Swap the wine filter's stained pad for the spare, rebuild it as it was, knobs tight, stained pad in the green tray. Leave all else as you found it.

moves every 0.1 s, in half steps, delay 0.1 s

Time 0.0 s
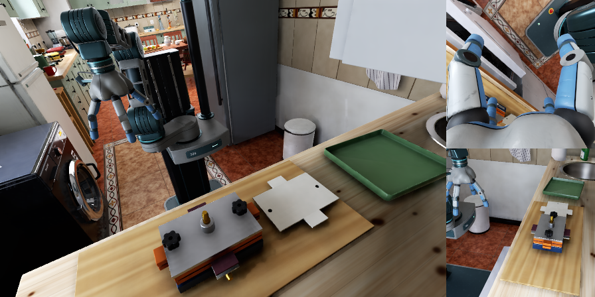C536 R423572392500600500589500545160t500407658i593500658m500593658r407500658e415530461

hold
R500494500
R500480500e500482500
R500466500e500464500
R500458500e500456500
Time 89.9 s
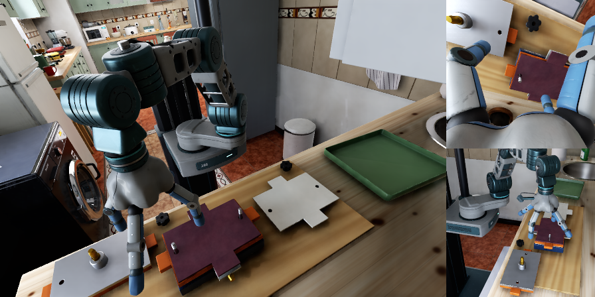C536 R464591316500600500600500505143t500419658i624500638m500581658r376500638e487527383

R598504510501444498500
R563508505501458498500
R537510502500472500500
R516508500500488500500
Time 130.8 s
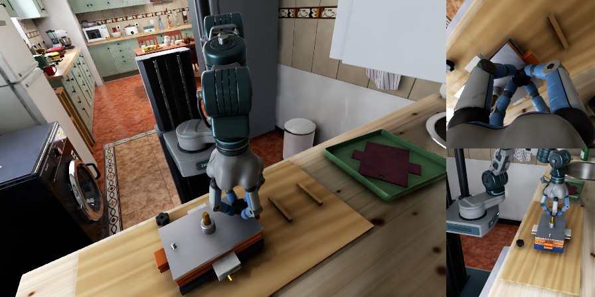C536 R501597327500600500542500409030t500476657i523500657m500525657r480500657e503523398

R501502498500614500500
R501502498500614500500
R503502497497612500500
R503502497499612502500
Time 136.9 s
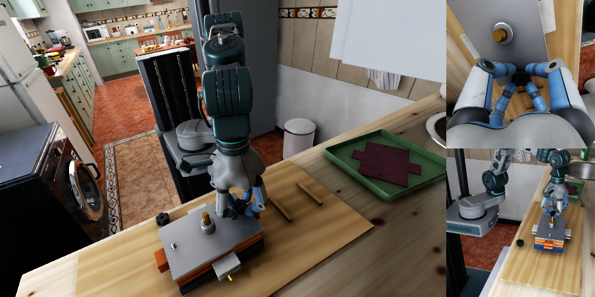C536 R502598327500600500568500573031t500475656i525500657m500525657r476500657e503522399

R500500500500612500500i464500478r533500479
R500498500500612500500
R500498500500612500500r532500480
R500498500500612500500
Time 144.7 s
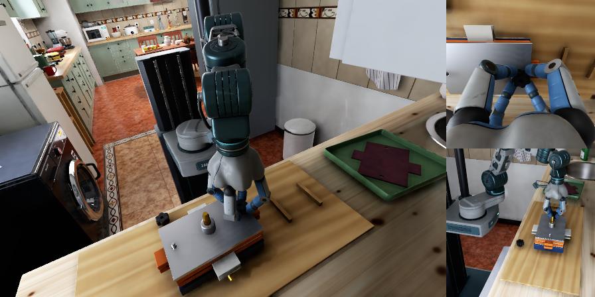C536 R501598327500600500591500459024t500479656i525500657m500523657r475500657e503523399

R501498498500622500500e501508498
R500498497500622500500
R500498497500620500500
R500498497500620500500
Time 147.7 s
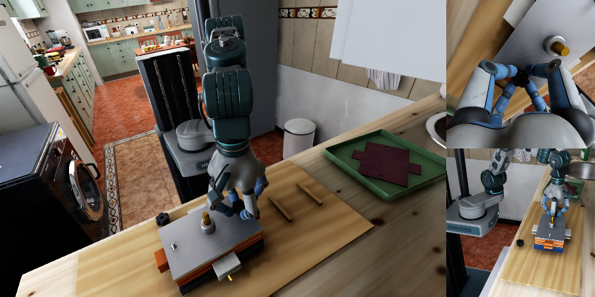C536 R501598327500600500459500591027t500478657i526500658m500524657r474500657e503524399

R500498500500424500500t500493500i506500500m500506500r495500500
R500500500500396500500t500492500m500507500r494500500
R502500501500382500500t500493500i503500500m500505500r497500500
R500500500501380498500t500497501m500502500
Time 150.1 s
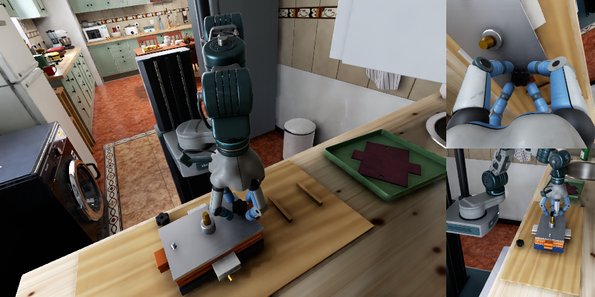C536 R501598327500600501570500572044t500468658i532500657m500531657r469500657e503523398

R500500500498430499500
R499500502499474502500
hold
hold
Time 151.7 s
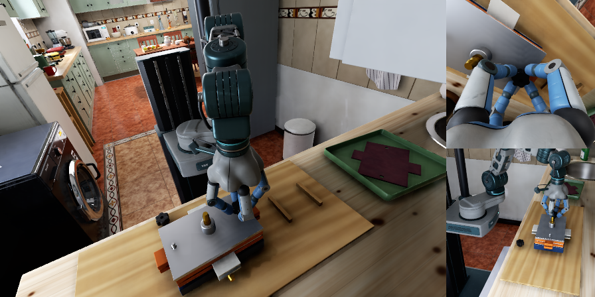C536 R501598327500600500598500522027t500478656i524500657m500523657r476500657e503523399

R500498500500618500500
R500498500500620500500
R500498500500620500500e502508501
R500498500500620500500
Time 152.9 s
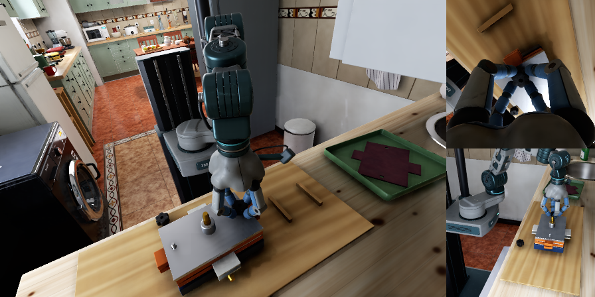C536 R502598327500600501418500443027t500478656i524500657m500523657r476500657e503523398

R500498500497620500500
R498498499500620500500
R500498500500620500500
R500498500500620500500
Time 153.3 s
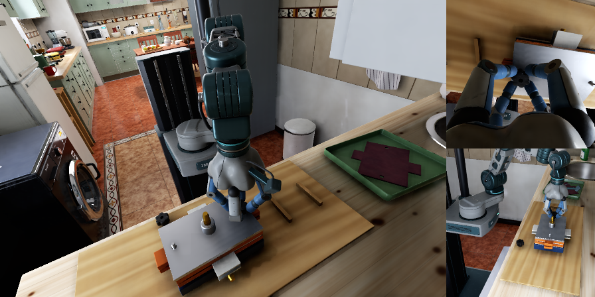C536 R502599327500600500404500528027t500478656i524500657m500523657r476500657e503524399

R500498500500620500500
R500498500500612500500
R500498500500570500500
hold
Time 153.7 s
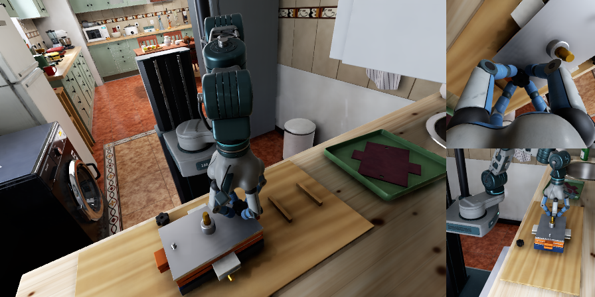C536 R502599327500600500455500590027t500478656i524500657m500523657r476500657e503523398

R500498500500504500500
hold
hold
R500498500500498500500t500516492i472500484m500474485r527500484
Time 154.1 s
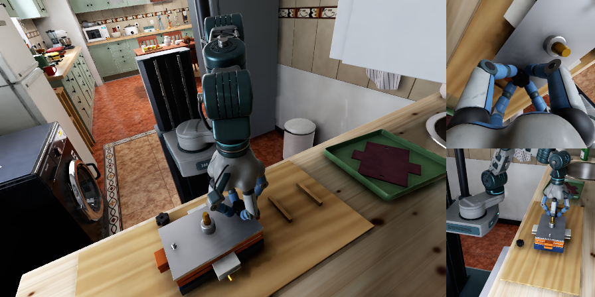C536 R501599327500600500460500592027t500478656i524500657m500523657r476500657e503523398

R500496500500494500500t500506498i490500496m500491496r510500496
R500496500500480500500t500499500i501500500m500501500r499500500e502508501
R500498500498460499500t500497500i503500500m500503500r497500500
R499498502498426499500t500495500i505500500m500504500r495500500
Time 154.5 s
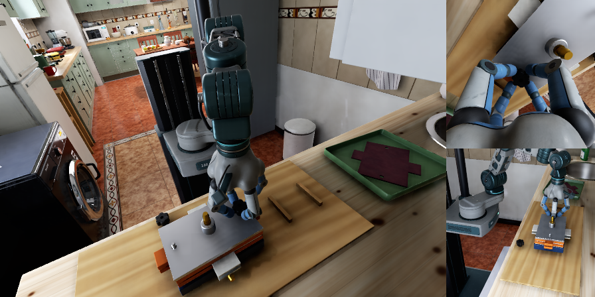C536 R502598327500600500450500587031t500476657i526500657m500525657r474500657e503524398

R497498500500396500500t500494500i505500500m500505500r494500500
R500500500500382500500t500494500m500505500r496500500
R500500500500380500500i502500500
R500500500500380500500t500499500m500501500
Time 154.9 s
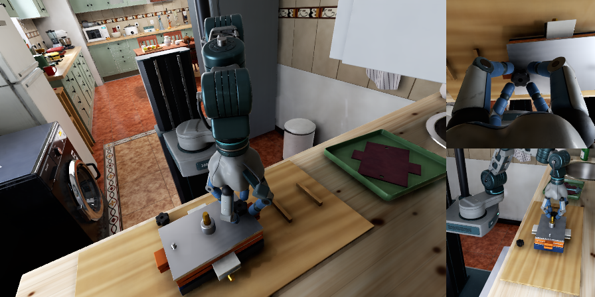C536 R501598327500600500404500529043t500469657i531500657m500531657r469500657e503524399

R500500500500380500500
R500500500500380500500e500502500
R500500500500380500500
R500500500500380500500
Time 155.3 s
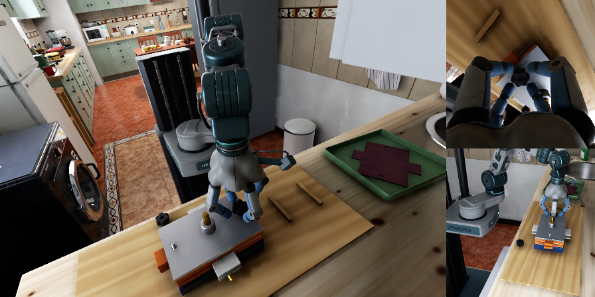C536 R501598327500600500417500444044t500469657i531500657m500531657r469500657e503523399

R500500500500380500500
R500500500500380500500
R500500500500380500500e501506498
R500500500500380500500
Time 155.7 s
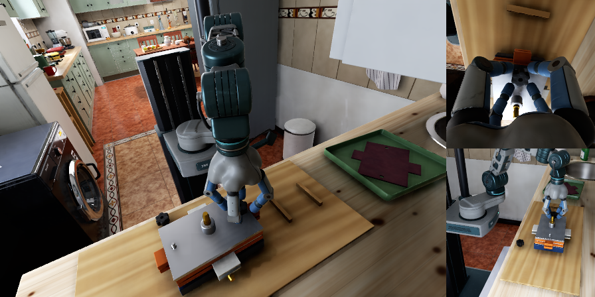C536 R501598327500600500492500400044t500469657i531500657m500531657r469500657e503523399

R500500500499380502500
R498500499499380502500
R500500500502380501500
R500500500502380501500
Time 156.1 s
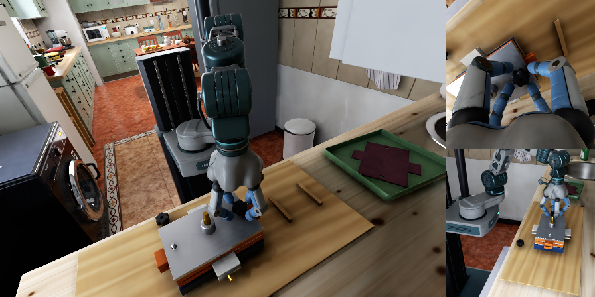C536 R501598327500600500572500431044t500469657i531500657m500531657r469500657e503523399

R500500500500380500500
R500500500500380500500e502504501
R500500500500380500500
R502500501500380500500
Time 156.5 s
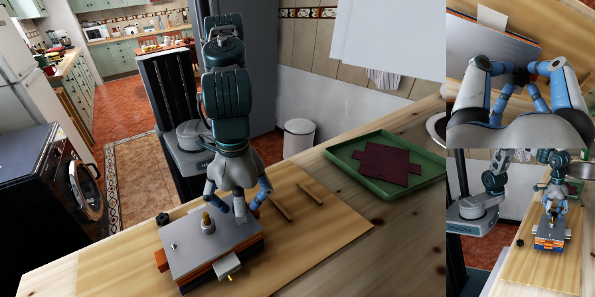C536 R501598327500600500599500513044t500469657i531500657m500531657r469500657e503523398

R500500500500380500500
R500500500500380500500
R500498500500388500500
R500500500500430500500
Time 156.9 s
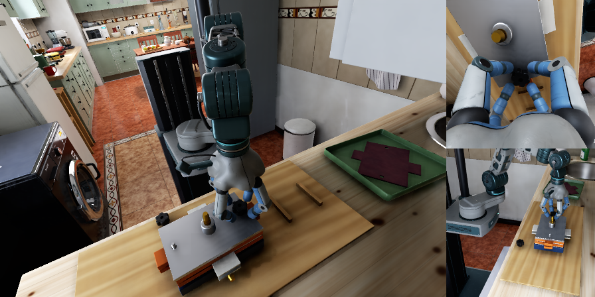C536 R502598327500600501553500585044t500469657i531500657m500531657r469500657e503523398

R497500500498474499500
hold
R500500500
hold
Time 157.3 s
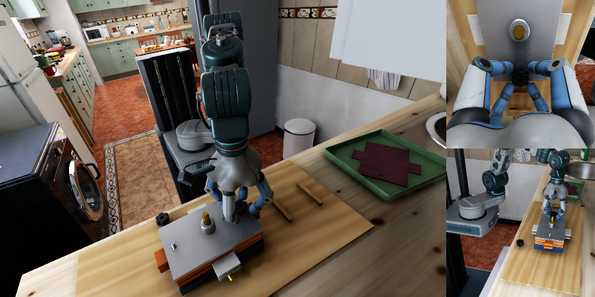C536 R501598327501600500533500594044t500469657i531500657m500531657r469500657e503522399

hold
hold
R500502500
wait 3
R500500500500502500500t500504500i495500500m500496500r504500500
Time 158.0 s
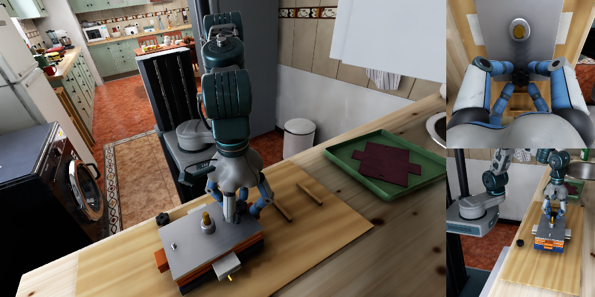C536 R502599327501600500534500594044t500469657i531500657m500531657r469500657e503522399

hold
Rm500496500r504500500
R498500499500504500500t500504500i495500500m500496500r504500500
R498500499500522500500i495500500m500496500r504500500e501510498
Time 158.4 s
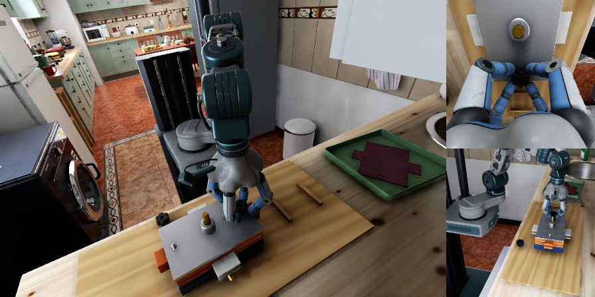C536 R502599327501600500535500594036t500473657i527500657m500527657r472500657e503522399

R500500500500546500500t500504500i498500500m500496500r504500500
R502500501499580502500t500504501i501500500m500501500r499500500
R500502500502606501500t500504498i491500496m500492497r508500497
R500500500500616500500t500513493i476500488m500478489r522500489
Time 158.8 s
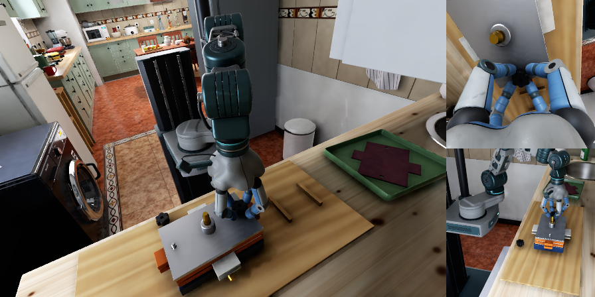C536 R501598327500600499572500570032t500476658i527500658m500527658r473500658e503523399

R502500501500618500500t500520488i464500478m500466480r534500480
R500500500500620500500t500521488i462500476m500466479r536500478
R501498498500620500500t500520489
R501498498500620500500
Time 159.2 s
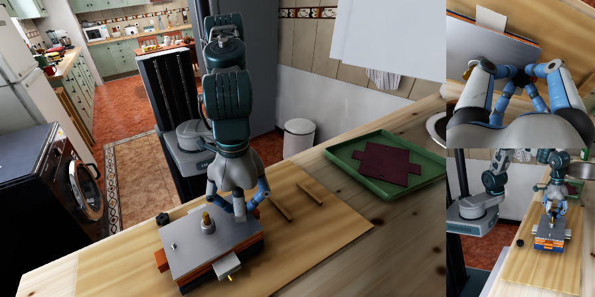C536 R501599327500600500599500489026t500478656i524500657m500523656r476500657e503523399

R501498498500620500500i464500477e501508498
R501498498500618500500
R501498498500618500500
R501498498500620500500
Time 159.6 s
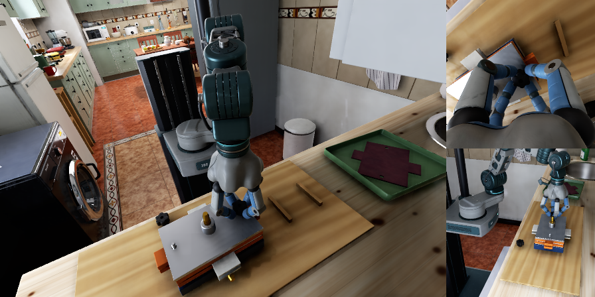C536 R501599327500600500555500416026t500478656i524500657m500523656r476500657e503524399

R501498498500620500500
R500498497498620499500
R500498497500620500500
R500498497500620500500
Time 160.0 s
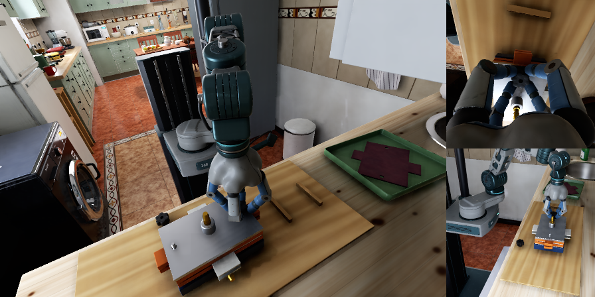C536 R501599327500600500470500405026t500478656i524500657m500523656r476500657e503523399

R500498497500618500500e500506503
R498498499500618500500
R498498499500620500500
R498498499500620500500
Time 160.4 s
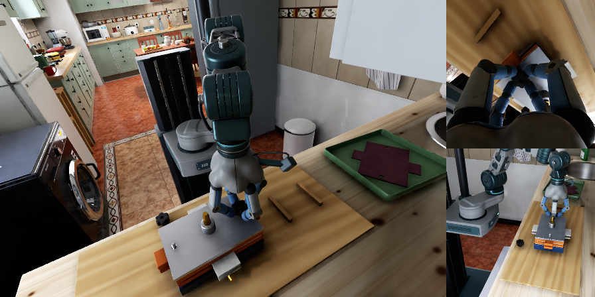C536 R502599327500600501407500463026t500478656i524500657m500523656r476500657e503524398

R498498499499620502500
R498498499499620502500
R498498499498620499500
R500498500498620499500e500508500
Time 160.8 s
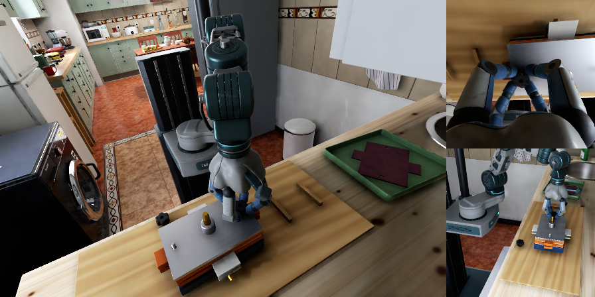C536 R502599327500600500412500548025t500479655i524500657m500523656r475500657e503523398

R500498500500612500500
R499498502500572500500
R499498502500528500500
Rt500518490m501468480r536500477
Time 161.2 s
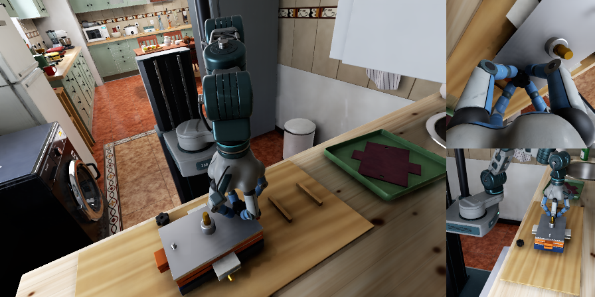C536 R502599327500600500458500591025t500479655i524500657m500523656r475500657e503524399

hold
R499498502500508500500
R499498502500534500500
R499498502500558500500
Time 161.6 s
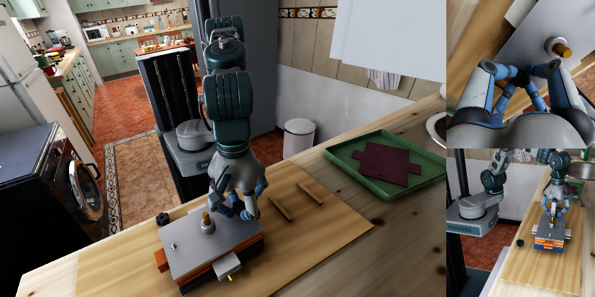C536 R502599327500600500462500592025t500479655i524500657m500523656r475500657e503524399

R499498502500546500500
hold
hold
hold
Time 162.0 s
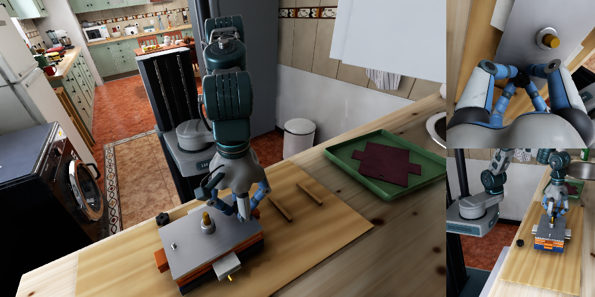C536 R501599327500600500484500599025t500479655i524500657m500523656r475500657e503524398

Rt500509496i480500491m501483492r520500491
R499496502500502500500t500499500i501500500m500501500r501500500
R499494502t500498500i502500500m500502500r498500500
R499492502t500496500i504500500m500504500r496500500
R500482500t500497499i504500499m500504499r496500499
R500472500500498500500m500503500
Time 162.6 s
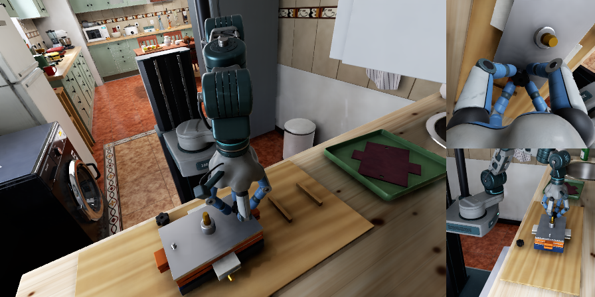C536 R501598327500600500485500599032t500475656i528500658m500526657r472500658e503524399

R496454502500472500500t500498500i502500500m500502500
R486440504500440500500t500497501i501500500m500502500r499500500
R462444508500414500500t500496502m500503501
R439458512500398500500t500496502r499500501
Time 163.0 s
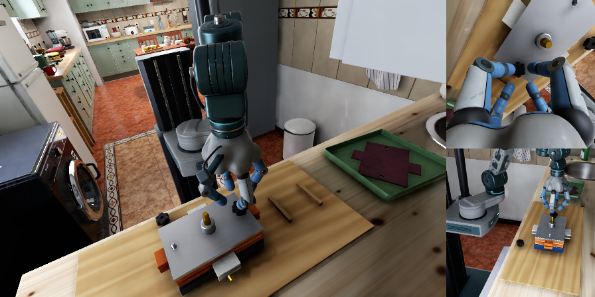C536 R499587328500600500457500590038t500473656i530500657m500529657r470500657e503522400

R414478517501392498500i501500501
R400492521501390498500i501500500
R393500523500390500500t500499500
R393500523500390500500e470506499
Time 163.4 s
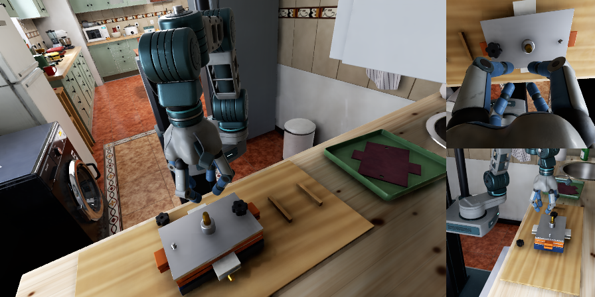C536 R480583331501600500405501532043t500469657i531500657m500531657r469500658e498520401

R393502523502390501500e472508493
R396504523500390503500e474506491
R411518517500390503500
R430538515502390501500
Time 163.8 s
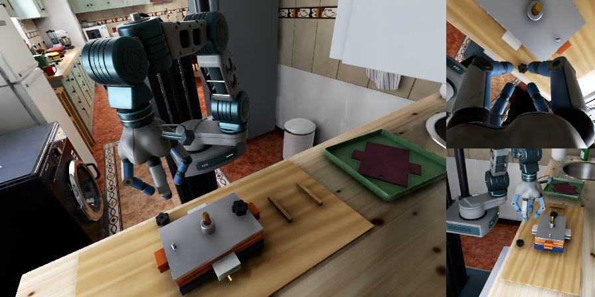C536 R458584336500600499412500453043t500469657i531500657m500531657r469500658e491521401

R457566509502390501500
R479584504500396500500
R493588502499420502500
R499580502499448502500e489520494
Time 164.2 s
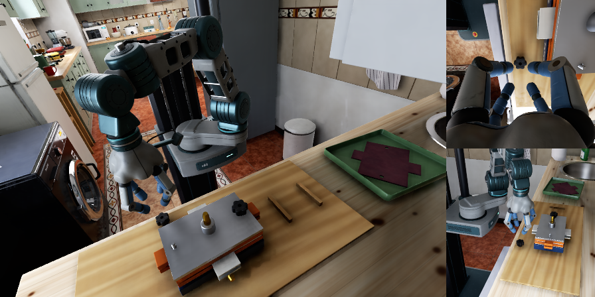C536 R450598338501600500470500405043t500469657i531500657m500531657r469500658e487522398

R501560498500474503500
R503538500
R501518498
R500506500500500500500
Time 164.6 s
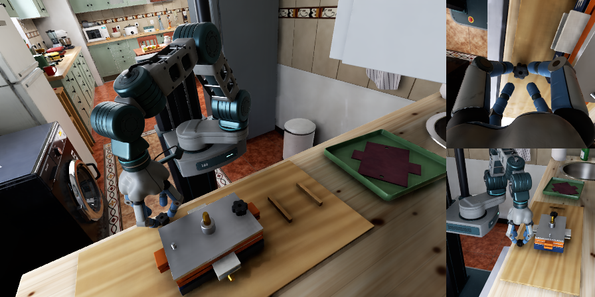C536 R450610338500600500487500401043t500469657i531500657m500531657r469500658e486525397

hold
hold
R500510500500502500500
R500524500500504500500
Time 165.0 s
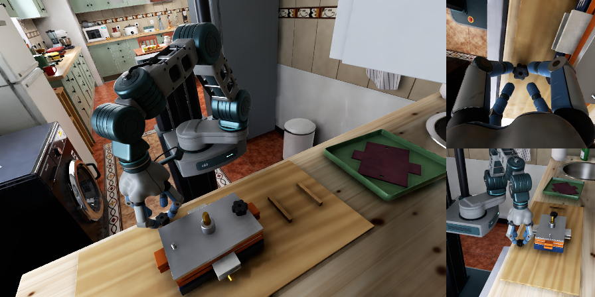C536 R449610337500600500487500401043t500469657i531500657m500531657r469500658e485525397

R500530500
R500526500500502500500
R500516500500502500500
hold
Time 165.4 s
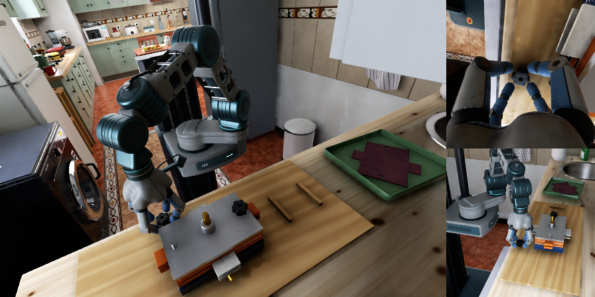C536 R449616338500600500485500401043t500469657i531500657m500531657r469500658e485526396

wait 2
Rt500504500i496500500m500495500r506500500
R500500500500498500500
Rt500504500i496500500m500495500r506500500
Rt500504500i496500500m500495500r506500500
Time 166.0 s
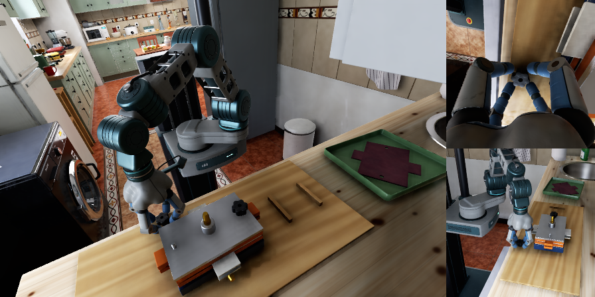C536 R449616337500600500485500401038t500471657i529500657m500528657r472500658e484527395

R500498500t500504500i496500500m500495500r503500499
R500496500t500504500i501500500m500495500r501500499
R500486500t500499500m500495500
R500474500500498500500t500504498i491500497m500492497r511500496
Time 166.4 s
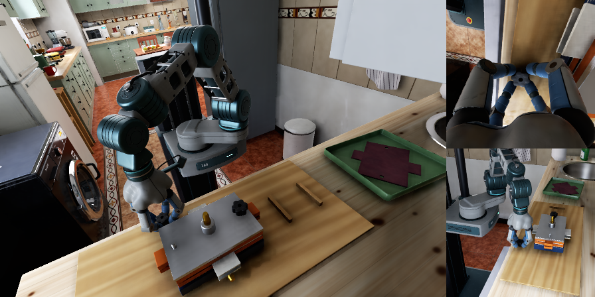C536 R449616337500600500485500401029t500475658i528500658m500523658r474500658e485527396

R500452500500480500500t500514493i476500489m500479488r525500488
R500434500500456500500t500523488i465500481m500468479r535500480
R501428498500426500500t500524487i464500479m500467478r537500477
R502432494500404500500i466500479
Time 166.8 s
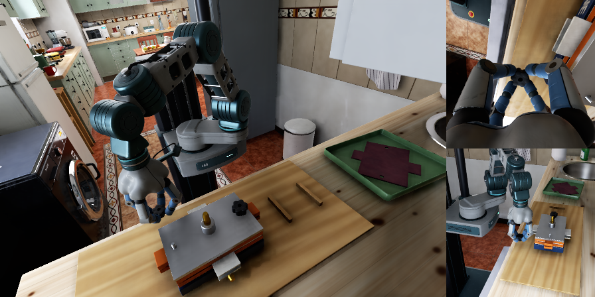C536 R449606337500600500501500400025t500476656i525500657m500520657r476500657e486524398

R507440485501392498500
R513452475501388498500e499506486
R522468461500388500500e499514479
R528482450500390500500
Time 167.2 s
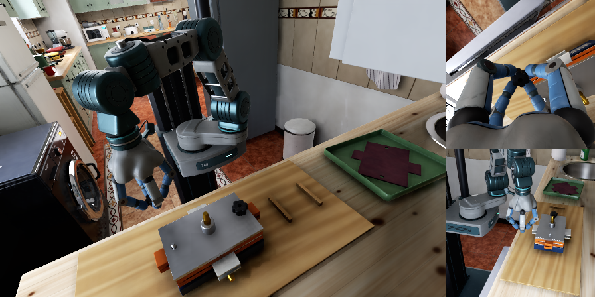C536 R451593334500600500570500428025t500477656i525500657m500520657r476500657e487523397

R534492440500390500500
R535500435500390500500
R536502434500388500500
R535502435499390502500
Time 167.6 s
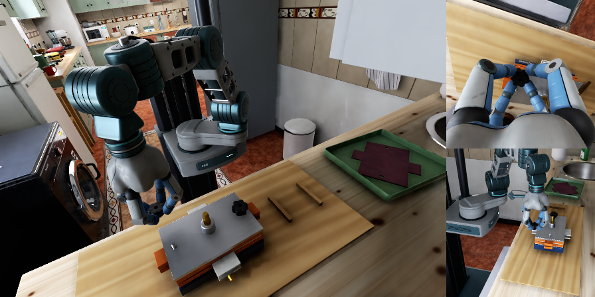C536 R458591323500600500600500502025t500477656i525500657m500520657r476500657e487527388

R530510442497392500500
R525516453498400499500
R514522473500432500500
R506524489499468502500i466499480m499468479r537499477
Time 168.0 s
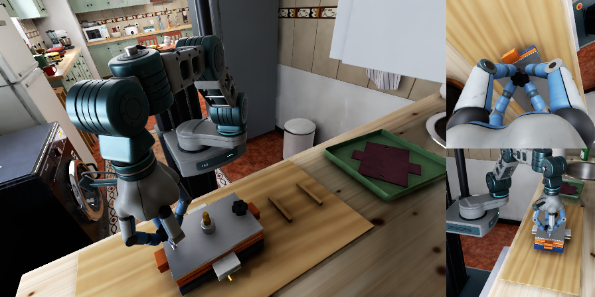C536 R465593310500600500569500573024t500477656i525500657m500520657r476500657e488531378

R503522500i466499480m499468479r537499477
R499518502498498499500i466499480m499468479r537499477
Ri466498479m499468479r537498477
R499514502t500522488i466498479m498469479r537498477
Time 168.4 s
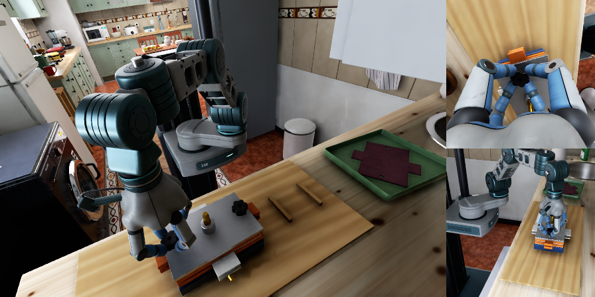C536 R466596309500600500557501582024t500477656i525500657m500520656r476500657e488532378

Ri466498479m498469479r537498477
Ri467498480m498469479r537498477
Ri467498480m498469480r537498477
R499504502i467498480m498469480r537498477
R499498502i467498480m498469480r537498477
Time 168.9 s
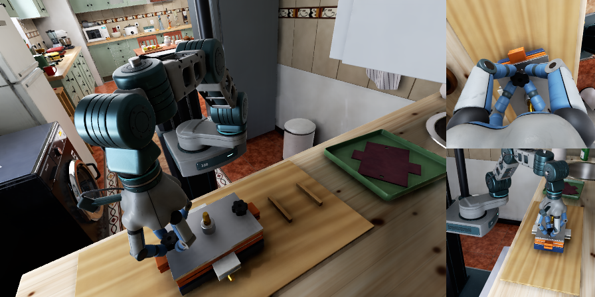C536 R466596309500600499557501582024t500476656i525500656m500520656r476500657e488532378

R500502503i466498480m498469480r537498477
R502506504i466498480m498469479r537498477
R502512504i466498480m498469479r537498477
R500512500i466498480m498469480r537498477
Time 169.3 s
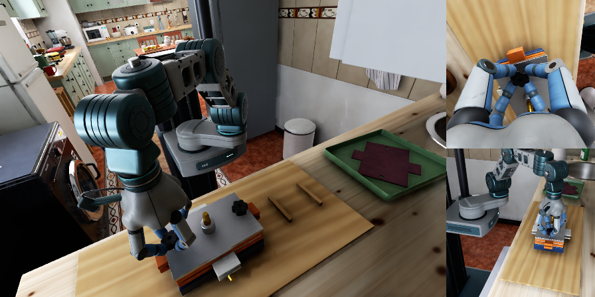C536 R466596310500600500557500582024t500477656i525500657m500520656r476500657e488532378

R500506500i466497480m498469480r537497477
Ri467497480m498469480r537497477
Ri467497480m498469480r537497477
Rt500523488i467497480m497469480r538497477
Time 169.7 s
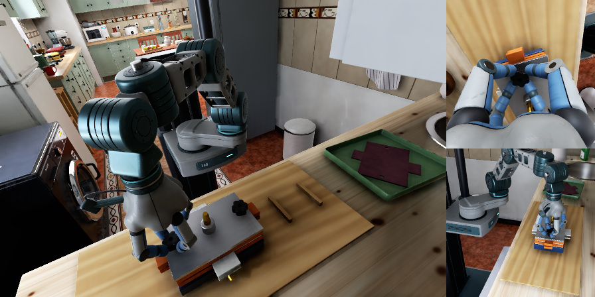C536 R466598310500600500557500582024t500477656i525500656m500520656r476500657e488532378

R500504500500504500500i467497480m497469480r538497476
R500504500500520500500i467497480m497469480r537497476
R500504500500542500500t499522488i467497480m497469480r537497477
R500504500500574500500i467497480m497469480r537497477
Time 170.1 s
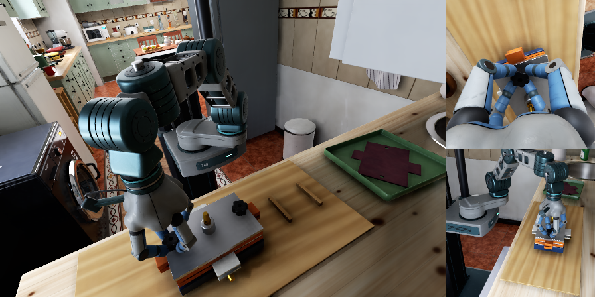C536 R466598310500600500562500579024t500477656i525500656m500520656r476500657e488532378

R501504498500600500500i467497480m497469480r537497477
R501504498500612500500i467497480m497469480r537497477
R501504498498614499500i467497480m497470480r537497476e498510499
R501504498498616499500i467497480m497470480r537497476
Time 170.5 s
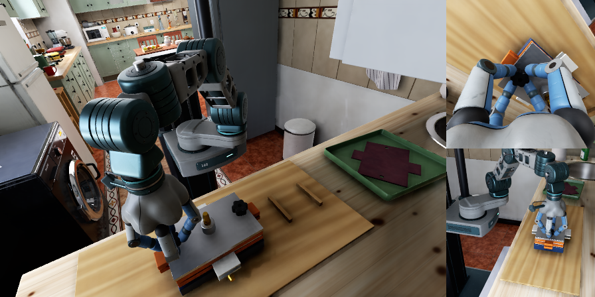C536 R466598309499600500597501525024t500476656i525500656m500520656r476500657e489532378

R501504498500616500500i467497480m497470480r538497476
R500504497501614498500i467497481m497470481r537497477
R500504497500614500500i467497480m497470480r537497476
R498504499500616500500i467497480m497470480r537497476
